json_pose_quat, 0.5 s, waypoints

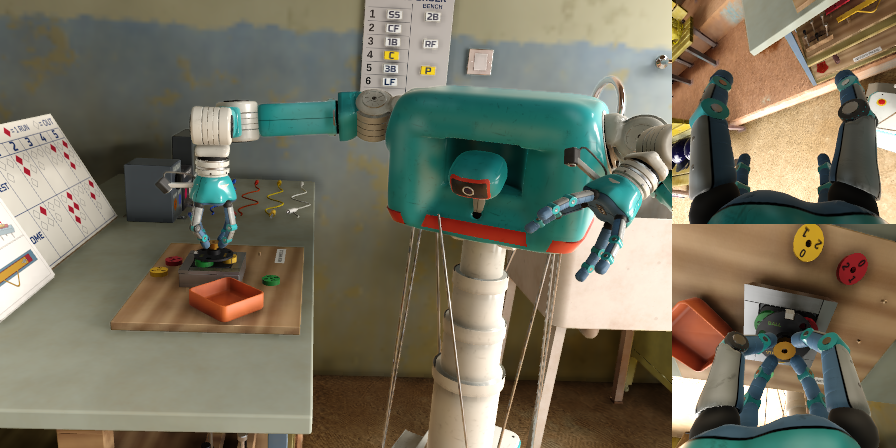R 476 -389 91, 0 0 -100, -100 3 0, 26, tips 0 -20 122, 20 0 122, 0 20 122, -19 0 122. L 391 213 184, 53 -50 -68, -62 -78 9, 126, tips 0 73 123, 73 0 123, 0 -73 123, -73 0 123. Base. Camera 1251 310 431, -84 -47 -28, -50 86 5
{"right": {"position": [0.476, -0.389, 0.091], "rotation": [0.002, -0.695, 0.719, 0.001], "gripper": 0.026, "thumb": [0.000, -0.020, 0.122], "index": [0.020, 0.000, 0.122], "middle": [0.000, 0.020, 0.122], "ring": [-0.019, 0.000, 0.122]}, "left": {"position": [0.391, 0.213, 0.184], "rotation": [0.171, 0.872, -0.286, 0.360], "gripper": 0.126, "thumb": [0.000, 0.073, 0.123], "index": [0.073, 0.000, 0.123], "middle": [0.000, -0.073, 0.123], "ring": [-0.073, 0.000, 0.123]}, "base": [0.000, 0.000, 0.000]}

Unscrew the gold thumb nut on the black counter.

{"right": {"position": [0.476, -0.389, 0.090], "rotation": [0.001, -0.220, 0.976, 0.005], "gripper": 0.032, "thumb": [0.000, -0.022, 0.123], "index": [0.021, 0.000, 0.123], "middle": [0.000, 0.022, 0.123], "ring": [-0.022, 0.000, 0.123]}}
